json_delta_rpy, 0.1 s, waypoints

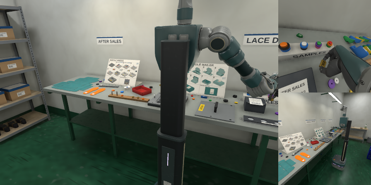R 588 -520 83, 17 20 -97, 79 -61 1, 12, tips 15 28 124, 15 65 125, 7 44 68, -10 40 60, -21 40 54. Base. Camera -860 -246 603, 81 46 -35, 48 -88 -4

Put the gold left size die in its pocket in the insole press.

{"arm": {"position": {"x": -9.9, "y": 15.5, "z": 59.0}, "rotation": {"roll": 0.5, "pitch": 0.3, "yaw": 10.5}, "grip": 0.00, "thumb": {"thumb_x": 1.2, "thumb_y": 15.7, "thumb_z": -4.7}, "index": {"index_x": 2.3, "index_y": -16.7, "index_z": -4.9}, "middle": {"middle_x": 0.0, "middle_y": 0.0, "middle_z": -2.1}, "ring": {"ring_x": 0.0, "ring_y": 0.1, "ring_z": -2.2}, "little": {"little_x": 0.1, "little_y": 0.0, "little_z": -1.5}}, "base": {"forward": -0.6, "left": 0.9, "turn_left": 0.0}}
